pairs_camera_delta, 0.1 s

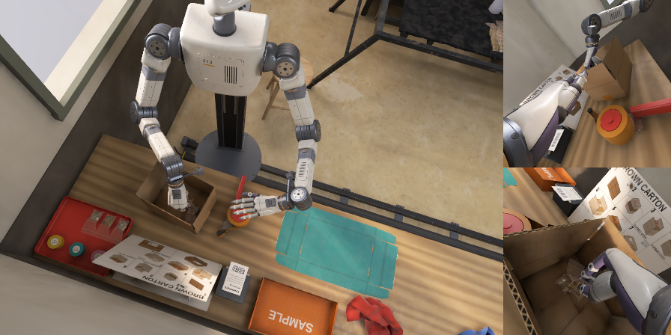R -280 157 1359, 0 33 94, 6 94 -33, 0, tips 16 31 124, 24 46 124, 6 45 124, -10 43 56, -22 42 51. L 3 167 1315, -48 37 80, 87 10 48, 30, tips 56 -104 74, 27 -144 97, 5 -153 102, -18 -145 97, -40 -123 85. Base. Camera 2241, 6 -38 -92

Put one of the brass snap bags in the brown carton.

R: position x=-3 y=+14 z=+30 rotation rx=+2.7 ry=+0.8 rz=+0.0 thumb thumb_x=+0 thumb_y=+14 thumb_z=-4 index index_x=-3 index_y=-7 index_z=-2 middle middle_x=-1 middle_y=-5 middle_z=-3 ring ring_x=+0 ring_y=+0 ring_z=+0 little little_x=+0 little_y=+0 little_z=+0 | L: position x=+0 y=+0 z=+0 rotation rx=+0.1 ry=+0.0 rz=+0.0 grip=+1 thumb thumb_x=+0 thumb_y=+0 thumb_z=+0 index index_x=+0 index_y=+1 index_z=+1 middle middle_x=+0 middle_y=-1 middle_z=+0 ring ring_x=+0 ring_y=+0 ring_z=+0 little little_x=+0 little_y=+1 little_z=+1 | base forward=+0 left=+0 turn_left=+0.0
